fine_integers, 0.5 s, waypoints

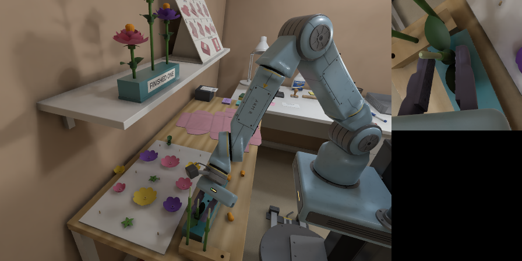R 485 397 84, 26 67 -70, 93 -36 0, 24. Base. Camera 390 753 535, 25 -83 -50, -95 -32 6
48475,39724,8439,-21012,-14439,-8860,2427,0,0,0

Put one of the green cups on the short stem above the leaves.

48816,36222,11843,-21418,-14195,-8930,4426,2,4,0
